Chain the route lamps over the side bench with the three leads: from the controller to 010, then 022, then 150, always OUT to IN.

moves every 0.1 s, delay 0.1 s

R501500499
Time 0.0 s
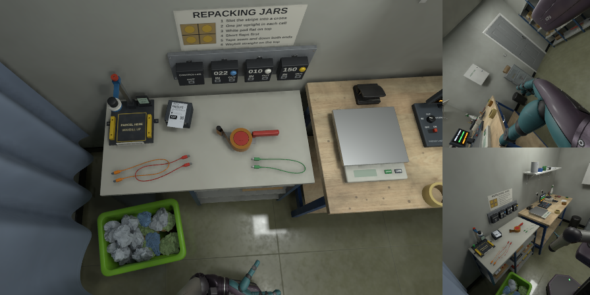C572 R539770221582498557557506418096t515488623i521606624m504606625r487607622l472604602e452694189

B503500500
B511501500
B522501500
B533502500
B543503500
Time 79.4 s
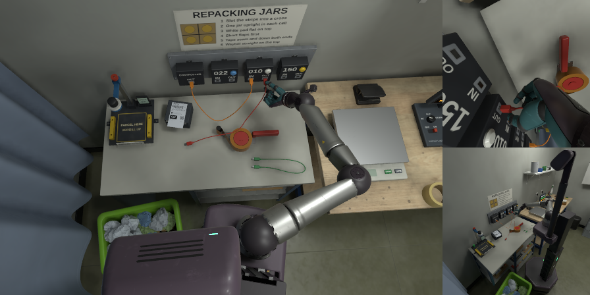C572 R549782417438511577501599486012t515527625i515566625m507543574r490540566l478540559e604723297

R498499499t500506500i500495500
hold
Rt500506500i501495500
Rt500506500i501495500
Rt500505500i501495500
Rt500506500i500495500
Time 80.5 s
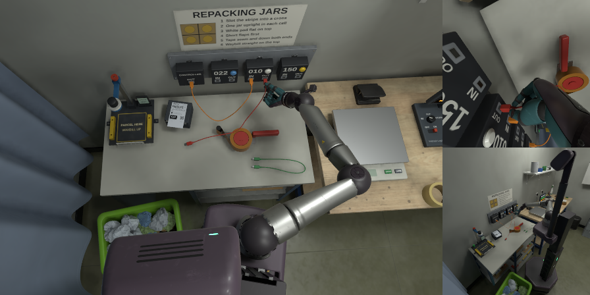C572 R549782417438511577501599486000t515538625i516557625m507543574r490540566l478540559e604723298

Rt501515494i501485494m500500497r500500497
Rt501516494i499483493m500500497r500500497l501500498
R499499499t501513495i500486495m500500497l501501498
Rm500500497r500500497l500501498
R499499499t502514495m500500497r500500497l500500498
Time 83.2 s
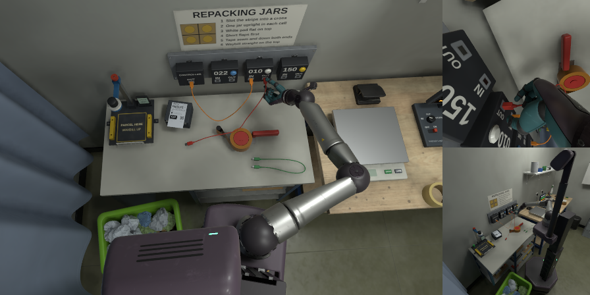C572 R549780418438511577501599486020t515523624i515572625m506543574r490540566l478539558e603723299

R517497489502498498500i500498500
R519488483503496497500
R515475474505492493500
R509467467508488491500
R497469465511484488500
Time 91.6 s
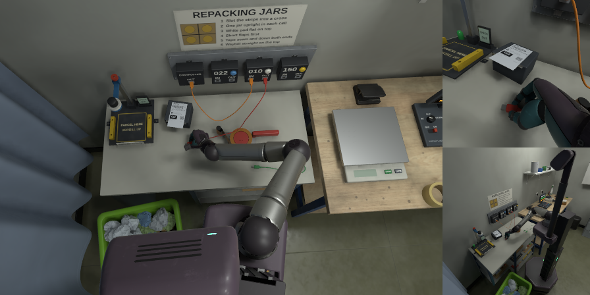C572 R461833367455589496491500600002t515534624i517558626m507544566r490540558l479540553e567749328

Rm500500497l500501498
R501494499499501500500
R501488499499503500500m500501498r500501499l500501499
R500477498499505500500
R500468495499509501500e504488502
R501461487498513501500r499501499l500501499e505491500
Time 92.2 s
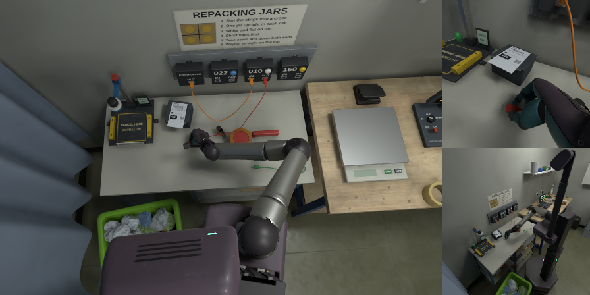C572 R461829367455589497494501600003t515534624i517558626m507545563r490541557l478541551e568747329

R502456479497518501500e504496499
R503453471497522502500e502501499
R503448468497525503500e497502501
R503441472497527503500e493502504
R502433480498527504500e486497508
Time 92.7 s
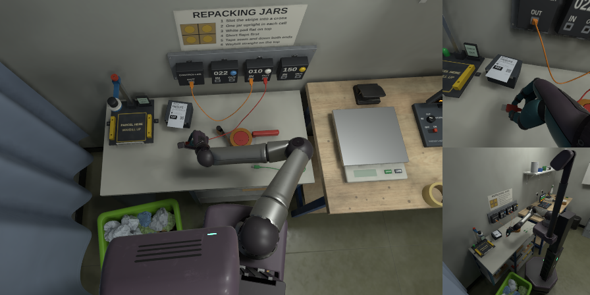C572 R462812360453588505519504598003t515534624i517558626m507545563r490542556l478542551e569745329

R502428488498527504500e480492512
R501425493499527504500e476486516
R504427498500527504500e473485516
R507432504501528504500e474481516
R516445515502529504500e483468514
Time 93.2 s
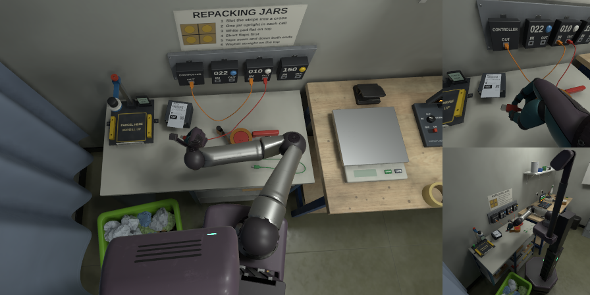C572 R462785357453586521552508585003t515534624i517558626m507545563r490542556l478542551e562742333

R526458527503531504500e491453511
R535472539504533503500e498440508
R542481547505535502500e500436505
R546486552506536501500e497434501
R547489554506536500500e491437500
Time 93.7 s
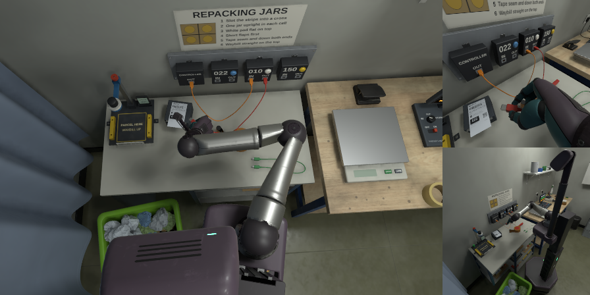C572 R473772370463583542582508557003t515534624i517558626m507545563r490542556l478542551e558725337

R545494555506534499500e483445500
R541499555505532498500e477455501
R534508554504529497500e471472504
R528515552503527496500
R521520549503523496500
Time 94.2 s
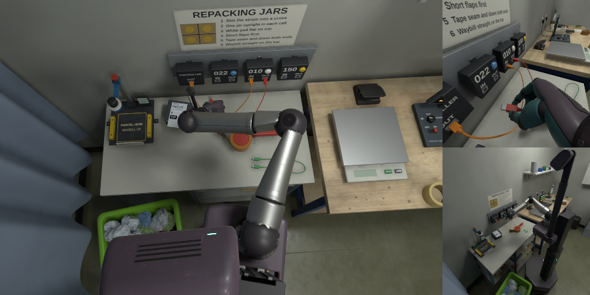C572 R490772392487580558598503518003t515534624i517558626m507545563r490542556l478542551e553705337

R516522545502519497500
R511520539501513498500
R506516532501509499500
R503511524
R501507516
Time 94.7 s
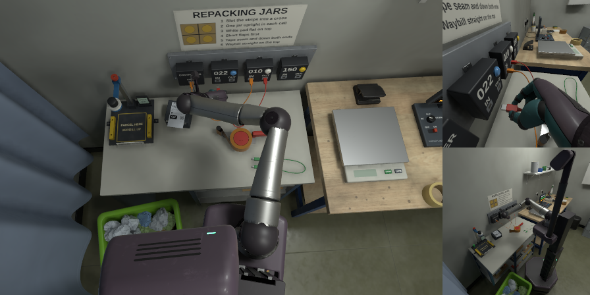C572 R495779408502579561600500496003t515534624i517558626m507545563r490542556l478542551e542710341

R501504509
hold
hold
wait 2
R501499501499501501500
R500499503498502503500
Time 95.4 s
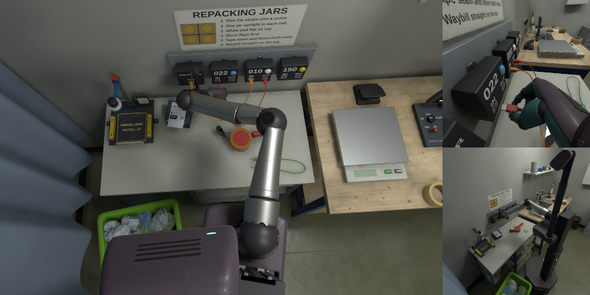C572 R496781412503579561600499495003t515534624i517558626m507545563r490542556l478542551e539712341

R499498506497504505500
R499498508496505506500
R499499509496504505500
R500499509497503504500
R500499507
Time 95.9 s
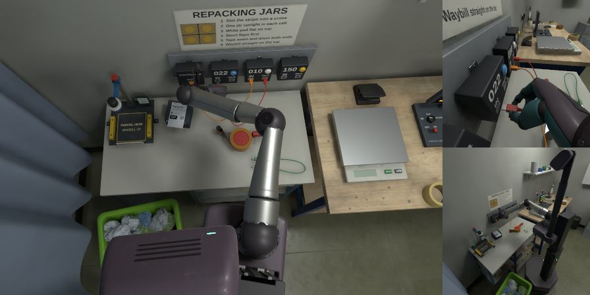C572 R495781414502581558599504491003t515534624i517558626m507545563r490542556l478542551e538713342

R500498505
hold
hold
hold
hold
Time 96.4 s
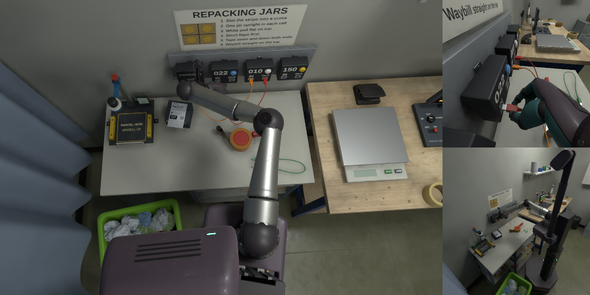C572 R495781416501582557599506489002t514534624i517558626m507545563r490542556l478542551e537714342

R501500501501501500500
R500500503501502500500
R499500505502504500500
R498500506502505500500
R498500507502505500500
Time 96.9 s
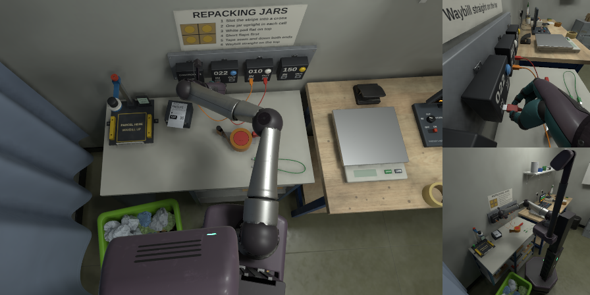C572 R495781417502582557599506487002t513534624i517558626m507545563r490542556l478542551e536714342

R498501506502505500500t507528489r500501500
hold
hold
hold
Rt508525489i505470486
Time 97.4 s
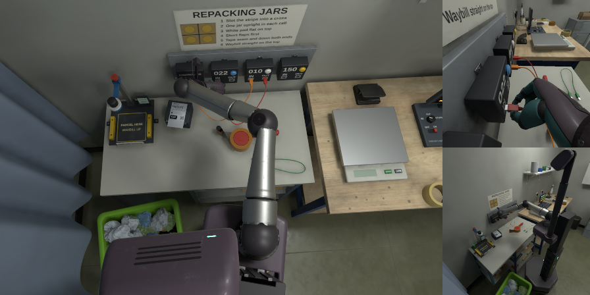C572 R494781418506581558598506482001t512536623i517560626m507545563r490543556l478542551e533715342

hold
hold
R501501502t505513496i503484495
R501501501t501500500i501500500
R501501500t500498500i500502500
R501501499t501496500i500503499
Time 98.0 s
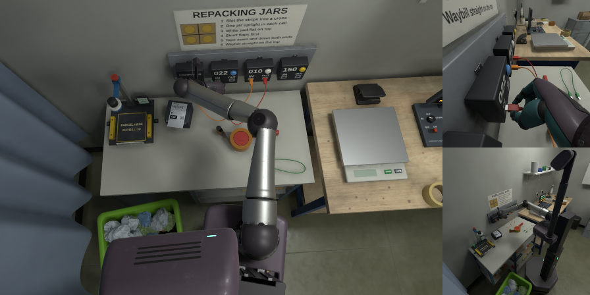C572 R494781418506581559598506482002t511536623i516561626m507545563r490543556l478542551e533715342

Rt501493500i499506499m500500502r500499502l500499501
R501499496t503492500m500497504r500500504l501497503
R501498495502499500500t502495501i499503500m500499507r500499504l500499504
R501499494504498499500t502498501m500500504r500498507l501498505
R501500492508496497500i500499500m500500503l501499506
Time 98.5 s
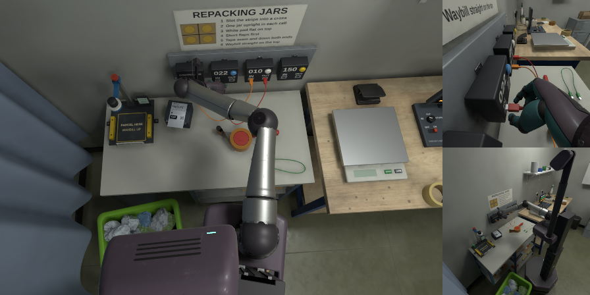C572 R494781418505580559598507482013t514527624i515568625m507543567r490542559l478540553e533715342

R502501489512495495500m500500502
R502502487514494494500r500500502l500500503e509500499
R502502486515494494500i500499500m500500502e506502500
R502501488513495495500m500500502r500500501
R501501491510496496500m500500502
